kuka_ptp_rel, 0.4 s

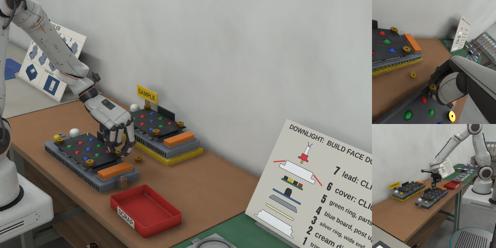R joints -23 14 127 -67 60 110, 520 48 77, 2 0 -100, 41 -91 1, 12, tips 16 50 176, 34 81 177, 7 87 178, -14 61 80, -31 60 73. Torso joints 502. Base. Camera -459 -1275 909, 64 65 -41, 72 -69 1

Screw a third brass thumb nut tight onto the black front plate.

PTP_REL {A1 0.00, A2 -0.26, A3 0.15, A4 0.04, A5 0.09, A6 -0.14}
GRIP(18.6)
SET_thumb({thumb_x -11.8, thumb_y -27.8, thumb_z 8.3})
SET_index({index_x 3.7, index_y 14.6, index_z 4.3})
SET_middle({middle_x -0.1, middle_y 17.7, middle_z 6.5})
